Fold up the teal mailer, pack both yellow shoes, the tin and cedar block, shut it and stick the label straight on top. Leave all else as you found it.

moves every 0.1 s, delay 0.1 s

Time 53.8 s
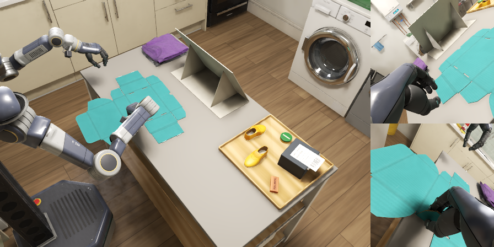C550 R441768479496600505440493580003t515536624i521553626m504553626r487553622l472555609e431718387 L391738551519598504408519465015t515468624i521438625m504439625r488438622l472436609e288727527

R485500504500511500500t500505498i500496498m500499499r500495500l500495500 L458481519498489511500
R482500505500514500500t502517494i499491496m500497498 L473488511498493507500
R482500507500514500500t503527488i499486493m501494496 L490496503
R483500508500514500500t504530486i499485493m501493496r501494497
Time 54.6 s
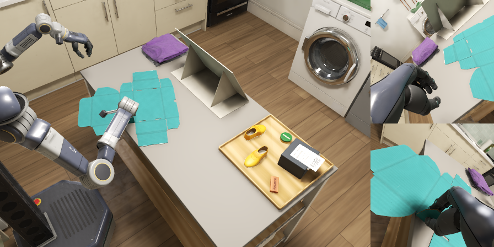C550 R428768486498600506474494596000t517539624i523551626m505550624r488547622l472549609e424725383 L377732557506600503412507453015t515468624i521438625m504439625r488438622l472436609e285722530

R496500501500503500500
hold
hold
hold
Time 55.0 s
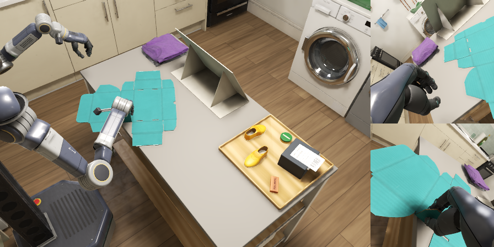C550 R427768487498600506479493597000t517539624i522551626m505550625r488548621l472549609e423725383 L377732557506600503412507453015t515468624i521438625m504439625r488438622l472436609e285722530

hold
R499499498 L500500498e498498501
L500501498
hold
hold
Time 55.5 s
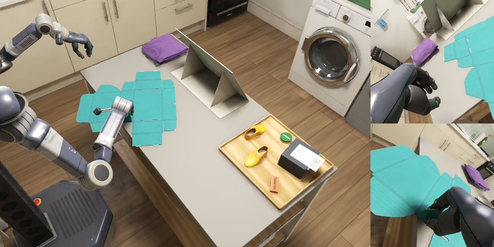C550 R426768487498600506479493597000t517539624i522551626m505550625r488548621l472549609e423725382 L377732557506600503412507453015t515468624i521438625m504439625r488438622l472436609e284722530

hold
R485500502500507500500t501528486m499494497
R471500505500514500500
R465500507500516499500
R467499509500517499500
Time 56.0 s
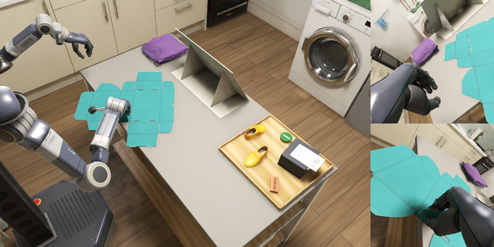C550 R419769488499600507492493599000t517539624i522551626m503550625r488548621l472549609e417730383 L377732557506600503412507453015t515468624i521438625m504439625r488438622l472436609e284722530

R470499512500518500500
R475499515500520500500
R480500517500520499500
R483500518501520499500
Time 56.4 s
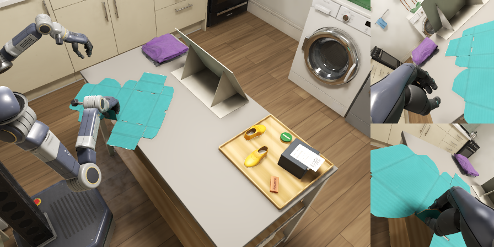C550 R407768494501600506519494598000t516539624i522551626m503550625r488548622l472549609e406738391 L377732557506600503412507453015t515468624i521438625m504439625r488438622l472436609e284722530

R487500520500520500500
R491500522500520500500
R495500524500520499500
R498500525501521499500
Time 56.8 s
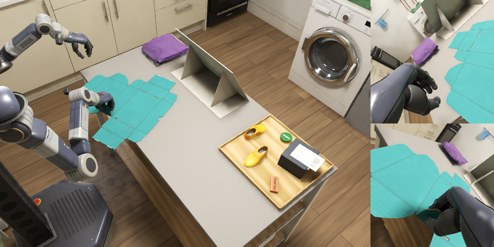C550 R402769503503600505547494588000t516539624i522551626m503550625r488548622l472549609e405739405 L377732557506600503412507453015t515468624i521438625m504439625r488438622l472436609e284722530

R499500526501520500500
R500499524501519500500
R500499515500512500500
hold
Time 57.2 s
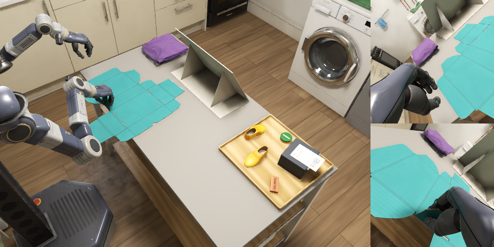C550 R401768514505600505570493571000t516539624i522551626m503550625r488548622l472549609e405734420 L377732557506600503412507453015t515468624i521438625m504439625r488438622l472436609e284722530

hold
hold
hold
Rt500521491i497486493m501495497 Lt500505500i500495500m500494500r500495500l500494500
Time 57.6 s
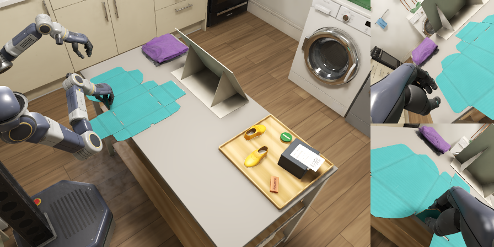C550 R402768515505600504571494570000t516539624i522551626m503550625r488548622l472549609e405734420 L377732557506600503412507453015t515468624i521438625m504439625r488438622l472436609e284722530

Rt500507497i499495498m501498499r500499499 Lt500512500i500488500m500488500r500488500l500490500
Rt500499500i501501500m500501500r500501500l500501500 Lr500491500l500490500
Rt501498500i504502500m500502500r500503500l500503500 Lr500493500l500493500
Rt501497500i501503500m499504500r500504500l500504500
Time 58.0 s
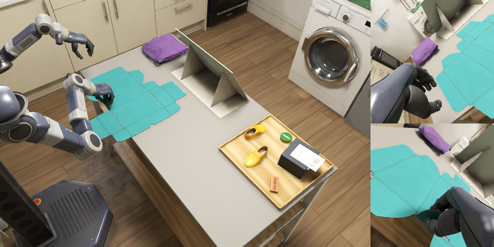C550 R402768515505600504571493570000t516537624i521552626m503551625r488549621l472550609e405734420 L377732557506600503412507453036t515478624i521428625m504428625r487428622l472427609e284722530

Rt500497500i501504500m499505500r500505500l500505500
Rt499488500i500514500m500511500r500515501l500514500
Rt499490500i500514500m501511500r500512500l500517500
Rt499494501i499510500m501511501
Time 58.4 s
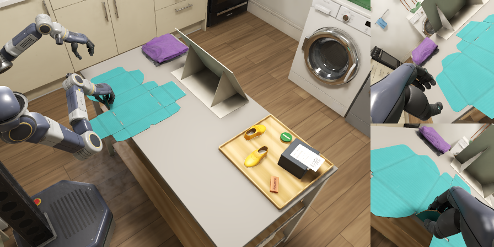C550 R402768515505600504571493570016t516529624i522561626m503559625r488559622l472560609e405734420 L377732557506600503412507453038t515480624i521426625m504427625r487426622l472425609e284722530

Rr500506500
hold
Rr500503500
hold
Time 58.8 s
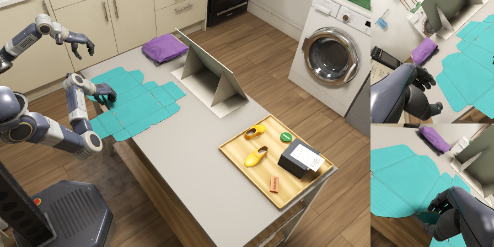C550 R402768515505600504571493570027t515526625i521568626m503567626r488568622l472570609e405734420 L377732557506600503412507453038t515480624i521426625m504427625r487426622l472425609e284722530

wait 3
R499497499
R499484499e506494505
R500471499e509491509
R500465499e509490511
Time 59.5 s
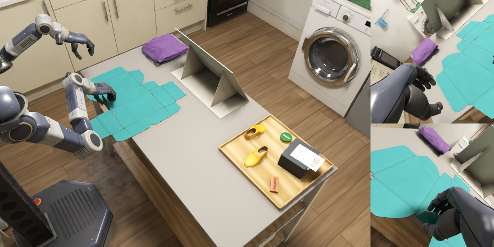C550 R401764515505600505571493570026t515526625i521568626m503567626r488568622l472570609e407732422 L377732557506600503412507453038t515480624i521426625m504427625r487426622l472425609e284722530

R501465497e508491510 L500499498
R507470489501497499500e508496496 L503501493
R515478479503495499500e508504479 L506503487
R523486469504493499500 L510505481500499500500
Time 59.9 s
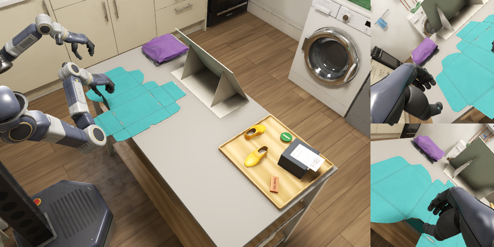C550 R404750512506600506569492572026t515526625i521568626m503567626r488568622l472570609e411731420 L377733556506600503412507453038t515480624i521426625m504427625r487426622l472425609e285723530

R528491463504491498500 L512506478
R530493460504490498500 L512507477
R529493460504490498500e485514449 L511508477
R529492461505490498500e481511453 L511507477500499500500
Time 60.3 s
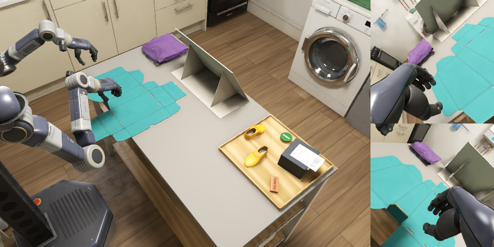C550 R416746497507599513558485580026t515526625i521568626m503567626r488568622l472570609e407738398 L383736547506600503413507452039t515480624i521426625m504427625r487426622l472424609e289726528

R530492461505490498500 L512507477
R530492460504490497500 L512507477
R531492460504490497500 L512507477501499500500
R531493460504491498500e485500473 L512508477e512504499
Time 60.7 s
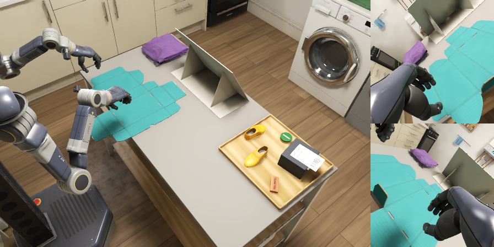C550 R429743481508597522545477586026t515526625i521568626m503567626r488568622l472570609e396742382 L388739537506600503413507451039t515480624i521426625m504427625r487426622l472424609e295729527

R531493460504491498500e492496474 L512508477e512503499
R530493460504490498500e498494475 L512507478e513504498
R530493460505490498500 L512507478500499500500e515505497
R530493460504490498500 L512508477e515505497
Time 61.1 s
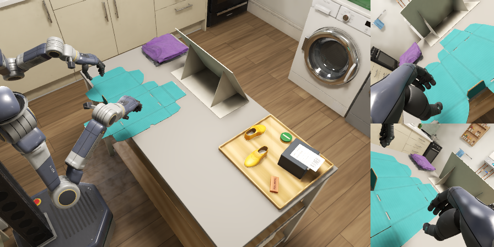C550 R443740464507595530531470590026t515526625i521568626m503567626r488568622l472570609e394739372 L394743528506600504414507450039t515480624i521426625m504427625r487426622l472424609e301730526

R530493461504490498500 L511508477e515504497
R530493461504490498500 L511508478500499500500e515504497
R530492461505490498500 L511507478e516504497
R529492462505490498500 L512507478e517503497
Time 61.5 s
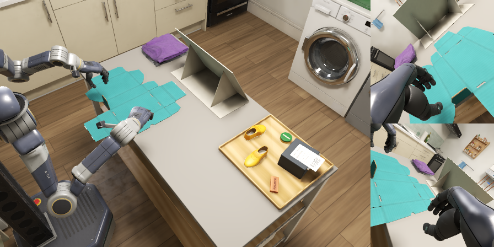C550 R457737447505593537517463591026t515526625i521568626m503567626r488568622l472570609e399734363 L399746518506600504414507449039t515480624i521426625m504427625r487426622l472424609e307732525

R527493464504490498500 L511508479e515503496
R516495478503494498500 L506514487499499500500e504505493
R505497493501498499500 L501520496e493506491
L498522501500500499500e488506491
